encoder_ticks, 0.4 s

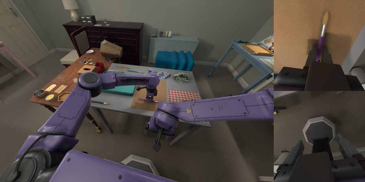R joints 125 28 68 135 88 79 -106, 290 -46 106, 0 0 -100, 0 -100 0, 94. L joints 95 12 70 73 -53 -88 -4, 553 23 13, 0 0 -100, -100 -3 0, 19. Torso joints 638. Base. Camera 126 18 591, 64 15 -75, 23 -97 0
3472,2368,2820,3581,3052,2943,841,94,3130,2189,2849,2876,1441,1042,1997,19,638,0,0,2048

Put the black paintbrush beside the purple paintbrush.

3472,2368,2820,3581,3052,2943,841,94,3161,2199,2870,2887,1477,996,2015,19,638,0,0,2048
